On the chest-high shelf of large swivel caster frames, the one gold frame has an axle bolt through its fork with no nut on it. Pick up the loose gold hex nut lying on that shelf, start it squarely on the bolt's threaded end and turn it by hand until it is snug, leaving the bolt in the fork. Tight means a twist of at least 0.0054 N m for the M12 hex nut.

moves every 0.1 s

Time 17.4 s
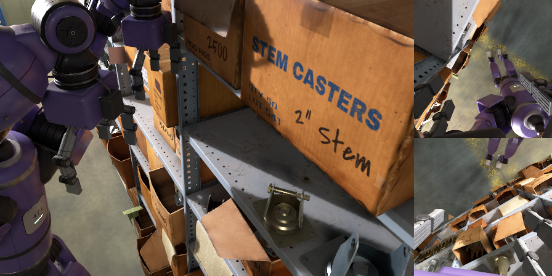C537 R450604364500600500531500595128e385584328 L465604434500600500470500405128e426584497

R500500500500500500460
R501504504503503499460 L498498499499501499500
R503510512507508498460 L495495497496503498500
R508519522513517497460 L491491494492506497500e502506510
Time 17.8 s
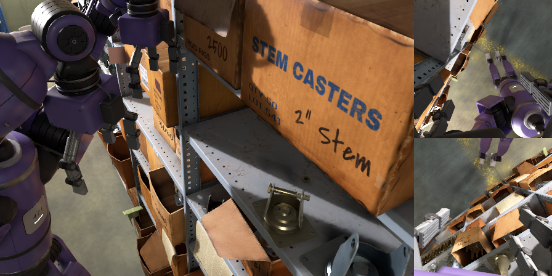C537 R451607368503600507539492592106e384585327 L464603433502600496466497406128e426584498

R513526533520525496460 L487486492489508496500e505510514
R516528539525530498460e499519473 L484482494487509495500e504512517
R516524541528532502460e504524472 L482479496486509494500e503513519
R517520539529533506460 L482479499486509494500e505515519
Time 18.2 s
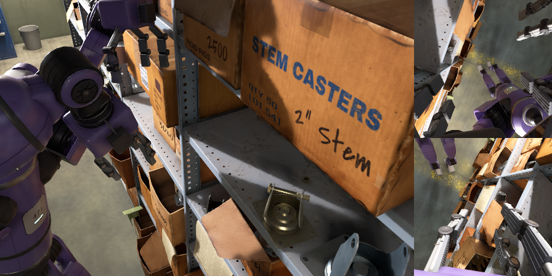C537 R458619385514591540575464556047e384592317 L457595431509597476453482414128e427589505

R517514536529533508500 L481478504486508493500e504516520
R517509533530531511500 L480477508485506493500e502516520
R518508528530530514500 L480478510486506494500e502516518
R520505523530530515500 L480479512487505493500e502515517
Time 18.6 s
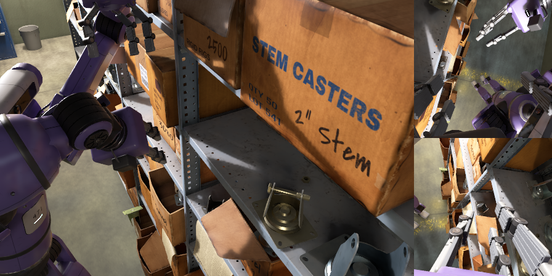C537 R466623399525571566595469498036e383596311 L447584435516587454442471424128e428596513

R522502517530529516500 L481480513487504493500e500515517
R524502512530528518500 L481481514488504494500
R525501508530527519500 L481483516489503494500e496512515
R527499503530526520500 L484485514491502494500e497510512
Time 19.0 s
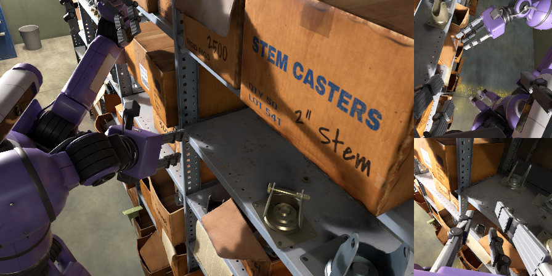C537 R476624404540546579587507452036e382600308 L439576441522575438435464433128e427602521

R529500498531525520500 L490490510494502496500
R531502491531525520500 L495495505496501499500
R533503486531524520500
R534504481532524520500 L500500499500500500500
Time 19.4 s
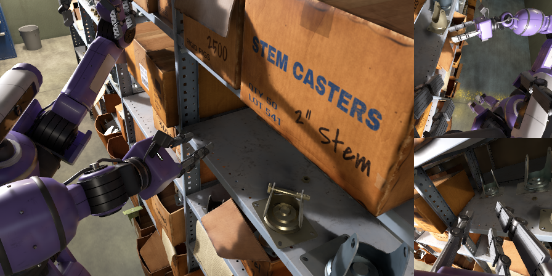C537 R490625400559523577556558440036e384605304 L437574443523572434433462436128e426604524

R534505477533523519500
R534507471533523518500
R534510466533523517500
R534511463532522515500
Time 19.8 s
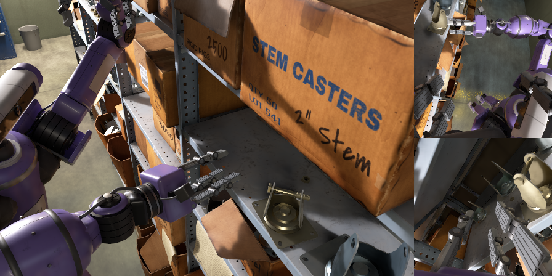C537 R505628386580507560517593467036e389618298 L437574443523572434433463436128e426604524

R533512460531521512500
R527510465526517509500
R519507474518512506500
R511503486509507502500
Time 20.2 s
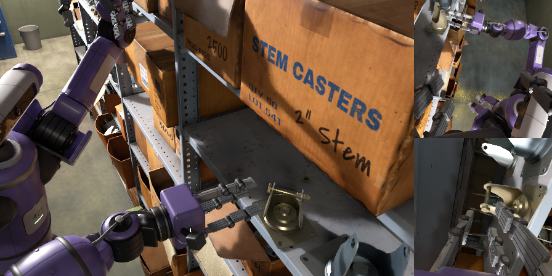C537 R516632373591501541500600499036e395633293 L437574443523572434433463436128e426604524

R504501495503503500500
hold
hold
hold
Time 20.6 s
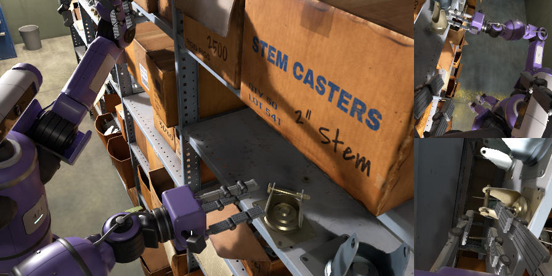C537 R516632372592500540500600500036e396635293 L437574443523572434433463436128e426604524

hold
R506500503 L497498502499501499500
R513500506 L494495504499501498500
R520500510 L491493506498500497500
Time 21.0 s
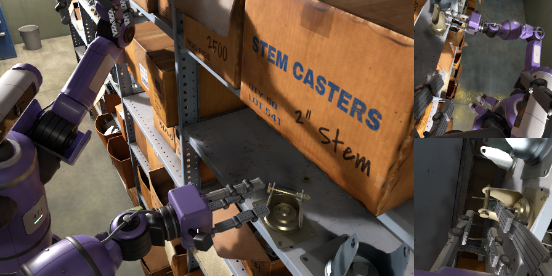C537 R519632373592500540500600500036e398635294 L436573444524571434432463436128e426604524

R523499511 L487491508497500496500e500501501
R517499511 L485491509497501496500
R507499511500501500500 L485491509497501496500
R499500512500504500500 L484490509497501495500
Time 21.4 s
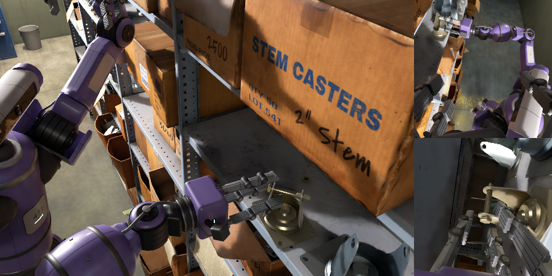C537 R527632379592500539500600500036e406635298 L429569448528565430429465439128e425605525

R495499516500506500500 L484491508497501495500
R497500519500507500500 L488494507497501497500
R501500519500508500500 L493496505
R504501519500508500500 L498498502499500499500
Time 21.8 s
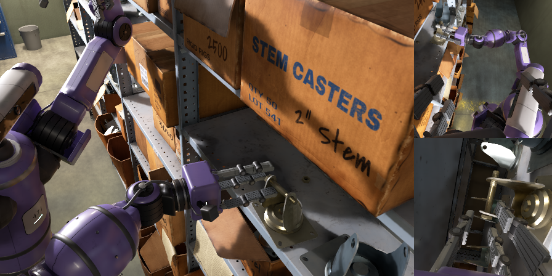C537 R525632386595500530500600500036e412634303 L424566451530562427427466441128e423605526

R506501518500509500500 L500500500
R509501516500510500500
R512499515500510500500
R514499513500509500500
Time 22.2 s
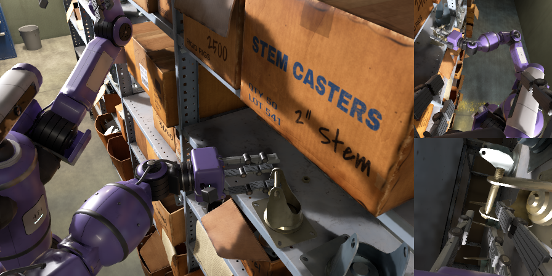C537 R530632393599500513500600500036e422633313 L424566451531561427427466441128e423605526

R514500510500508500500
R512500504500506500500
R507500500501504500500
R494500496501502500500
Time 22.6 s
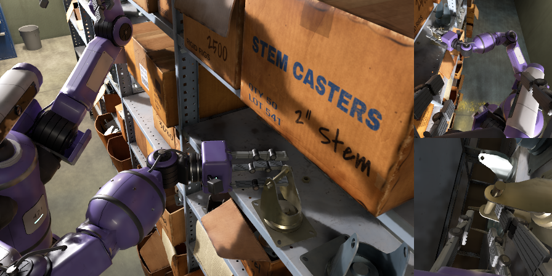C537 R534632395600500504500600500036e428633320 L424566451531561427427466441128e423605526

R481500495
R478500495500500500500
R482500498
R491500500
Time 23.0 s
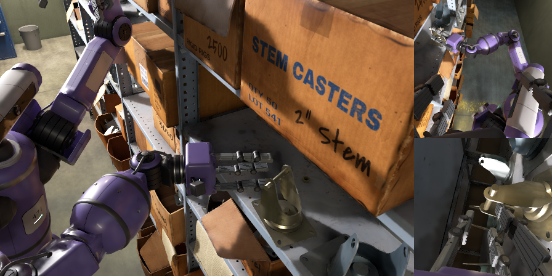C537 R526632393600500504500600500036e425632316 L424566451531561427427466441128e423605526

hold
hold
R500500500
R498500500500500500504
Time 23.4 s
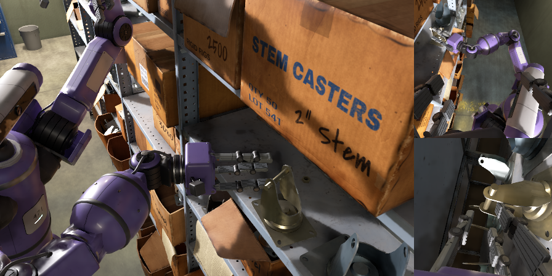C537 R526632393600500504500600500036e425632316 L424566451531561427427466441128e423605526

R490499501
R482497504499498499500
R475489513496494495500
R471482524493489492500e490492493
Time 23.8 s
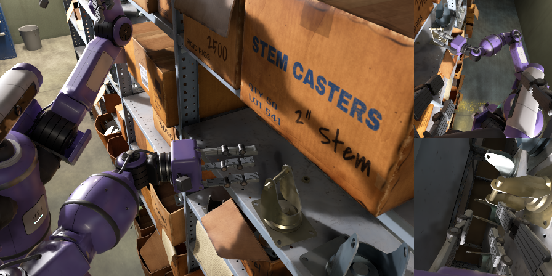C537 R517629398599495511505600496040e422631314 L424566451531561427427466441128e423605526

R472475535491484489500e492491497
R475471544489481486500e495494498
R474471546487481484500e498496500
R472473546485481483500e498496500
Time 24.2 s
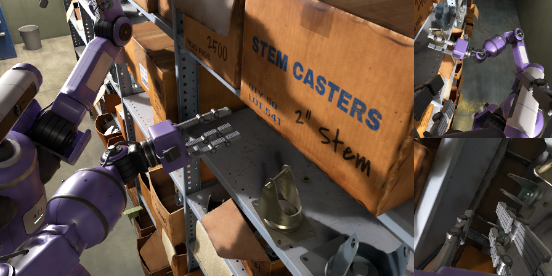C537 R505617417590479539529594483040e420628313 L424566451531561427427466441128e423605526

R469476545484481482500e499497500
R464478544483481481500e499497501
R461486543482481480500e500498501
R458489542481481478500e500498502
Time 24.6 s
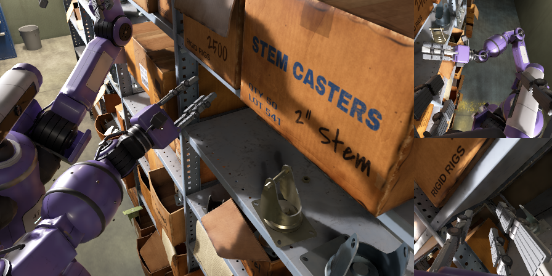C537 R488608436566471569561574473040e420626314 L424566451531561427427466441128e423605526

R456497540478482477500e502501502
R454503538476482476500e503502502
R455514534474482474500e505503503
R457520530472483471500
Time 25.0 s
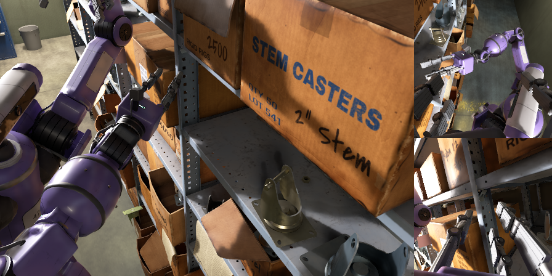C537 R468612452535482592590533472040e420625315 L424566451531561427427466441128e423605526

R463529524470484471500
R470535518469486470500
R481541510469488470500
R491544502468489470500
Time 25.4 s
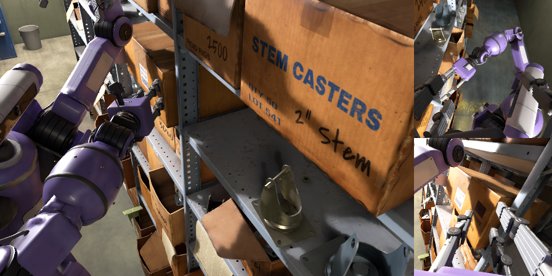C537 R457625459516512598598485486040e422624318 L424566451531561427427466441128e423605526

R504545493467491471500
R515543486466494471500
R525539479466497472500e489467515
R533533473466499473500
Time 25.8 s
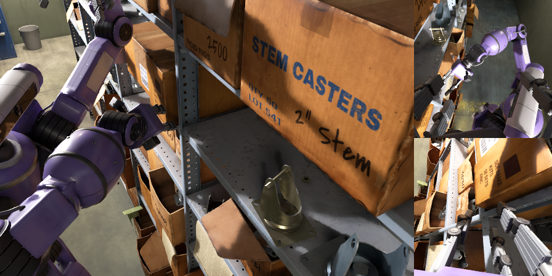C537 R465646451524556579578440519040e420615323 L424566451531561427427466441128e423605526

R539525468466501475500
R544517464468504477500
R546508461470506479500e488471520
R545500459471508481500e488471523
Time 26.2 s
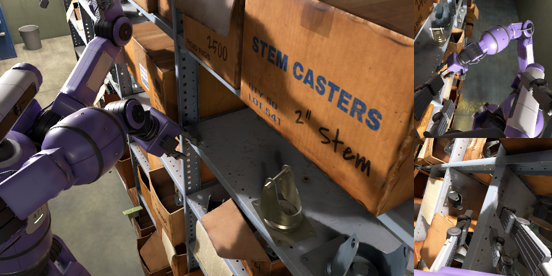C537 R485653435551574545557433547040e416603331 L424566451531561427427466441128e423605526

R542492458472509483500e489473524
R539488457474511484500e491478524 Le503500498
R536480457475512485500e491479525
R533478456476514487500e494482528
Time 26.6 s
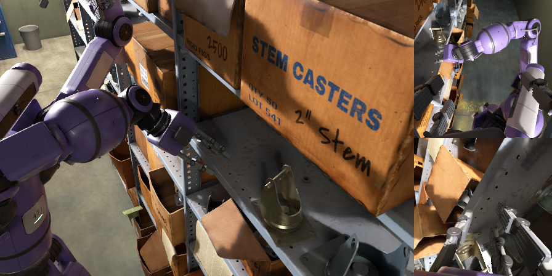C537 R501646415572570505552443564040e412593341 L424566451531561427427466441128e424605526

R530472456477516487500e493482530
R524472459479517489500
R516476470484514491500
R510483480490509494500
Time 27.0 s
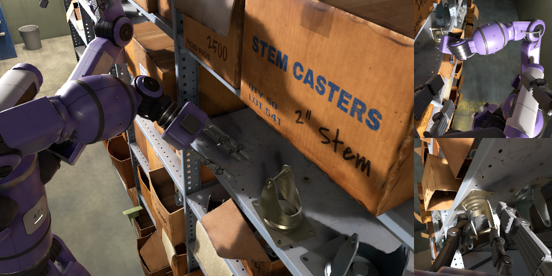C537 R511635400578555471558453567040e410587352 L424566451531561427427466441128e424605526

R505493490495505497500
R502498497
hold
hold
hold
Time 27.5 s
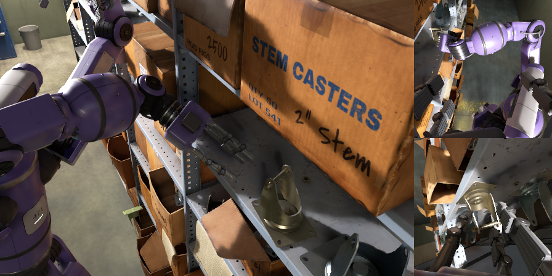C537 R512634398578553467559454566040e410586355 L424566451531561427427466441128e424605526

hold
R500501500
hold
hold
hold
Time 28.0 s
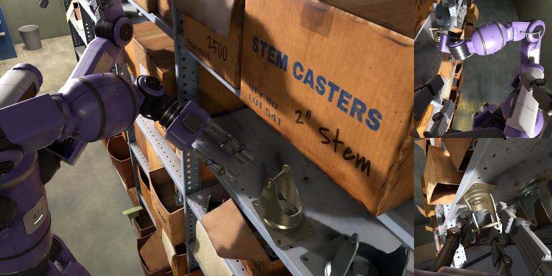C537 R512634398578553467559454566040e410586355 L424566451531561427427466441128e424605526

R506505503500500500473
R512511506
R521520511
R528524514
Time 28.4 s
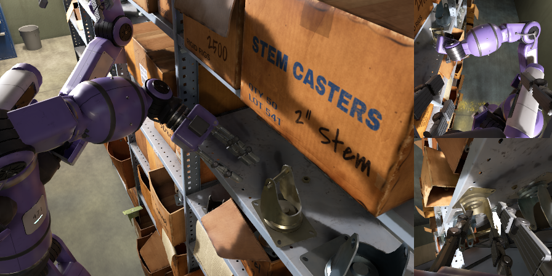C537 R517639401578553467559454566040e415589358 L424566451531561427427466441128e424605526

R533524515
R535519514
R538512511
R541505508
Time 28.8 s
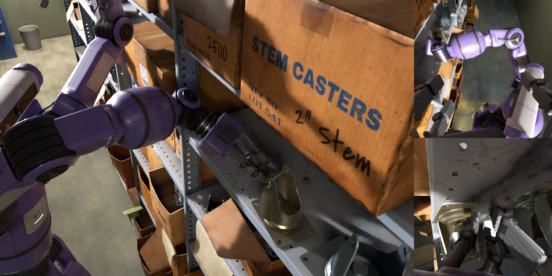C537 R530647406578553467560454566013e427599368 L424566451531561427427466441128e424605526

R542502505
R539501503
R528501500
R517500499
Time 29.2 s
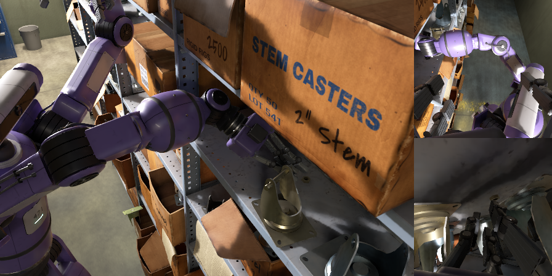C537 R549649408578554467560454566013e435610376 L424566451531561427427466441128e424605526

R507499499
R501499499
hold
hold
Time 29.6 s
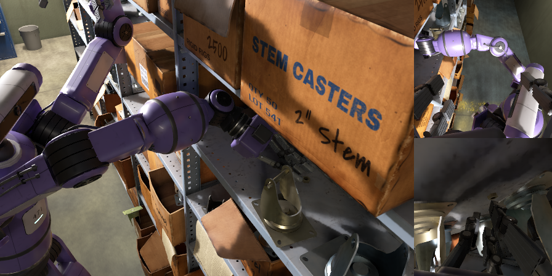C537 R551648408578553467559454566013e436611377 L424566451531561427427466441128e424605526

hold
hold
R500499500
R500498500
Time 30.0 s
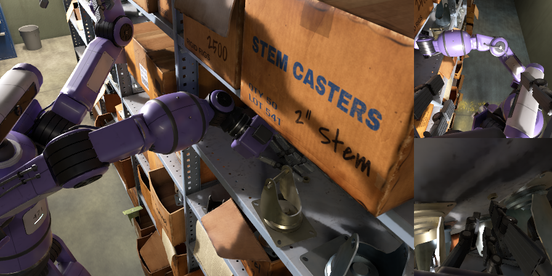C537 R551648407578553467559454566013e436611376 L424566451531561427427466441128e424605526

hold
hold
hold
R506502499
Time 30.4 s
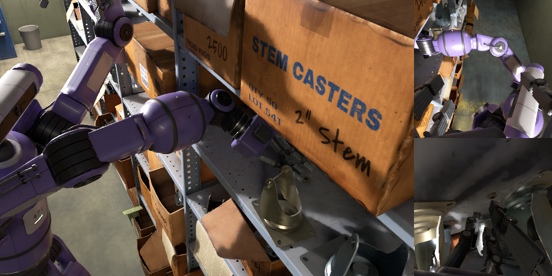C537 R551648407578553467559454566013e436611376 L424566451531561427427466441128e424605526

R511503498
R512506497
R510506498
R506505499
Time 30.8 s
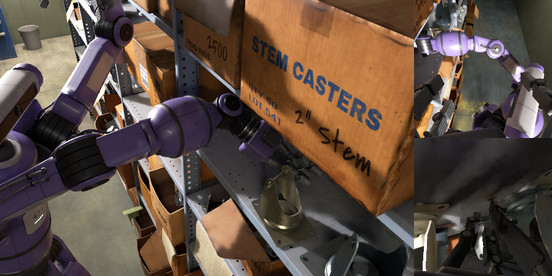C537 R556651406578553467559454566013e438616379 L424566451531561427427466441128e424605526

R501505500
R498503500
R496501500
R491500502
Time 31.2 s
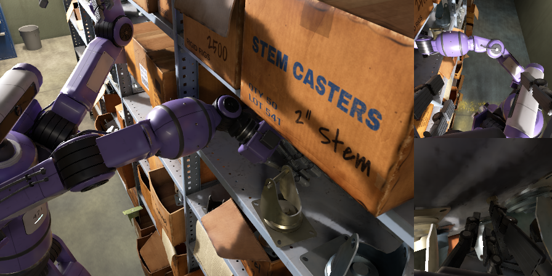C537 R555651407579553467559454566013e438616378 L424566451531561427427466441128e424605526

R485501503e492486495
R477500503e488480492
R471500503
R468501499
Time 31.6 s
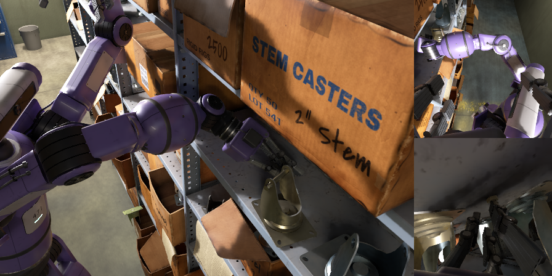C537 R546651408579552467558453566013e433607374 L424566451531561427427466441128e423605526

R469501497
R469501496
R469501494
R469501493
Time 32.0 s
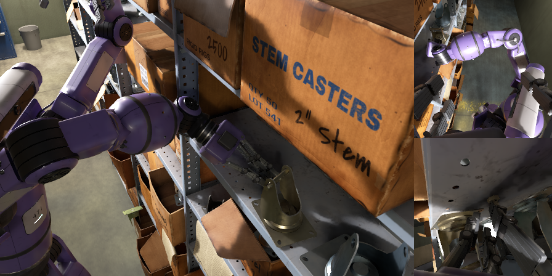C537 R530652406579552468558453566013e426599367 L424566451530561427427466441128e423605526

R470500491
R472500488
R474500486
R480500489e487490489
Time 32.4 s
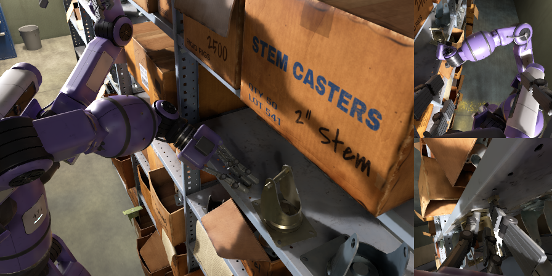C537 R517652400579552468558453566013e419593359 L424566451531561427427466441128e423605526

R487500493e491493495
R494500497
hold
hold
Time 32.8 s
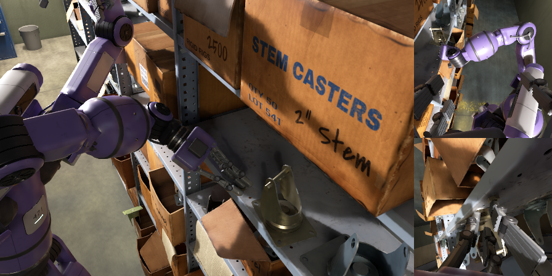C537 R515652399579553467559454566013e417591357 L424566451531561427427466441128e424605526

hold
R498500499
R496500498
R494500497
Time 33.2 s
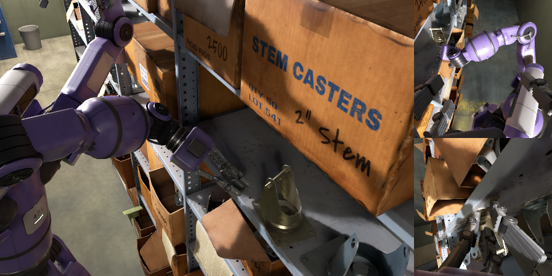C537 R514652399578553467559454566013e416591357 L424566451531561427427466441128e424605526

R493500496
R494500496
R495500497
R498499499
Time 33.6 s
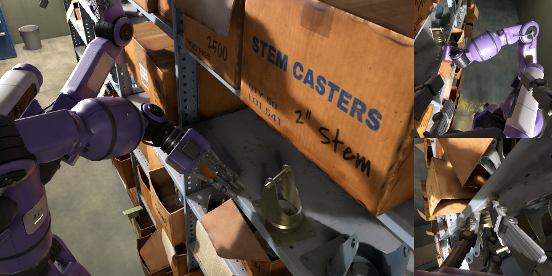C537 R511651397579553467559454566013e415590355 L424566451531561427427466441128e424605526

R500496500
R501491500
R500487500
R500491500
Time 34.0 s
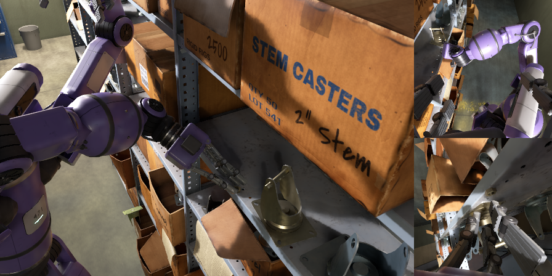C537 R511647397578553467559454566013e413589354 L424566451531561427427466441128e424605526

R500497500
hold
hold
R501500501507504499515
